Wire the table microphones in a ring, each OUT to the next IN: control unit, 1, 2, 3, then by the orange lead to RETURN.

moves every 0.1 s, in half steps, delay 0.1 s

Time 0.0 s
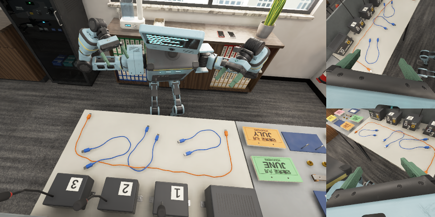C550 R444626440550564442426498433110e374655478 L582627402441567455476539589110e653648460

hold
R500496500 L500496500
R501488502e501490502 L499488503e494494496
R499478503e499480503 L499478503e493486494
R499470503e500470504 L499468503e492476497
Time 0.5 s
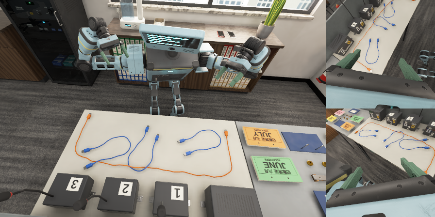C550 R444624440550564442426498433110e374654478 L582625402441567455476539589110e652647460

R501462502e499462507 L500460500e491466499
R500452500498500501500e499452509 L500450500e490460498
R500444500e499446509 L500446500e488456497
R500448500e499448509 L500448500e490456498
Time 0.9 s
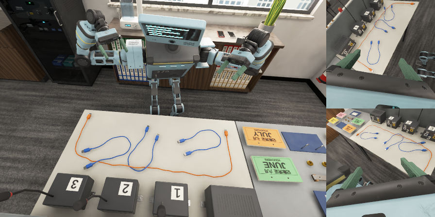C550 R444614440550564441426497433110e374645480 L582615403441567455476538589110e651640459

R500458500e499458507 L502458499497500499500e494462500
R500458500e499458507 L500460500e494464500
R500456500e499456507 L500456500500500500500e494458502
R500454500e499454507 L500452500e494456500
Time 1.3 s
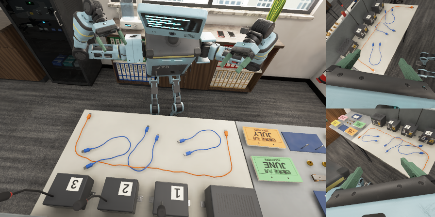C550 R444604441550563441426497433110e374635481 L582605403441567454476540589110e649631459

R500454500e500454506 L500454500e494456500
R500460500e500462504 L500462500e494464502
R500462500e500462504 L500462500e496464502
R500458500e499458507 L500456500e496460502
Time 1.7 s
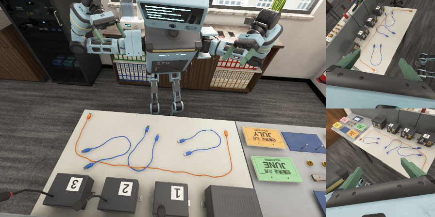C550 R444595441550563441426497433110e374625483 L582596403441567455476539589110e648622459

R500460500e499458507 L500460500e496460502
R500460500e499460507 L500462500e496462502
R502462499e500462504 L500462500e497464503
R500456500e499456507 L500456500e496458502
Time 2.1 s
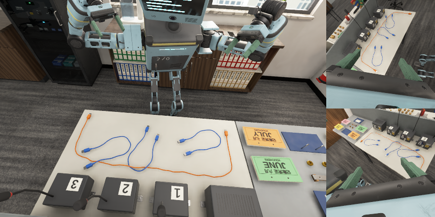C550 R444586441550564441426497433110e374616484 L582586403441567455476539589110e647614459

R500454500e499456509 L500454500e495456504
R500458500e499458507 L500458500e497458503
R500460500e499458507 L500460500e496460506
R499460498e499458507 L499460498e496458506
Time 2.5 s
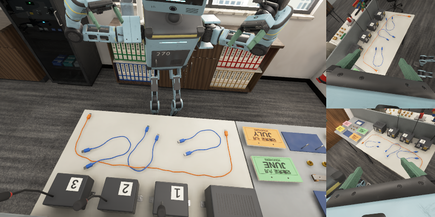C550 R444576441550563441426497433110e374606486 L582577403441567455476539589110e646604460

R501466497e498464505 L499466498e497462508
R501474497e499472503 L501476497e500470511
R501486497 L501488497e501486508
R501498497502500499500 L501502497502500499500
